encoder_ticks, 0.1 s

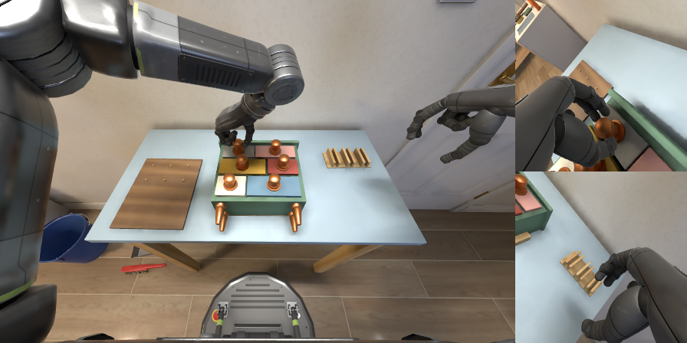R joints 147 88 -107 123 99 -82 19, 381 -345 230, 0 0 -100, 94 33 0, 55, tips 15 12 125, 24 81 125, 6 82 125, -10 40 66, -22 39 59. L joints 127 4 -116 89 101 -101 145, 487 54 136, 0 0 -100, -32 -95 0, 29, tips 15 -25 124, 23 -69 125, 6 -69 125, -10 -40 66, -21 -39 59. Torso joints 211. Base. Head 0 46. Camera 133 -2 468, 60 0 -80, 0 -100 0
3720,3047,835,3451,3171,1120,2262,55,15,12,125,24,81,125,6,82,125,-10,40,66,-22,39,59,3497,2098,729,3062,3200,901,3699,29,15,-25,124,23,-69,125,6,-69,125,-10,-40,66,-21,-39,59,211,0,0,2048,2049,2570

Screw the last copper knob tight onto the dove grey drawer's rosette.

3720,3047,835,3451,3171,1120,2262,55,15,11,125,24,81,125,6,82,125,-10,40,66,-21,39,59,3497,2098,729,3062,3200,901,3699,25,15,-28,124,23,-65,125,7,-67,125,-10,-40,65,-22,-39,60,211,0,0,2048,2049,2570
